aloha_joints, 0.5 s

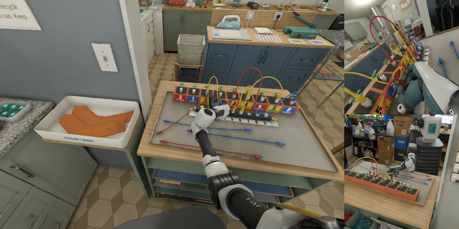R joints 27 6 61 -63 -56 153, 631 -413 85, 85 -27 -44, -30 -96 1, 6, tips 18 32 106, 18 62 108, 7 43 70, -10 41 60, -22 40 55. Torso joints 381. Base. Head -12 45. Camera 81 -20 644, 68 -14 -72, -21 -98 0
[0.470, 0.102, 1.057, -1.091, -0.972, 2.668, 0.06, 0.018, 0.032, 0.106, 0.018, 0.062, 0.108, 0.007, 0.043, 0.070, -0.010, 0.041, 0.060, -0.022, 0.040, 0.055, 0.381, 0.000, 0.000, 0.000, -0.207, 0.785]

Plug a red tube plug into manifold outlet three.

[0.470, 0.102, 1.057, -1.091, -0.971, 2.668, 0.00, 0.017, 0.037, 0.107, 0.019, 0.054, 0.108, 0.006, 0.043, 0.075, -0.010, 0.040, 0.066, -0.021, 0.039, 0.059, 0.381, 0.000, 0.000, 0.000, -0.208, 0.785]
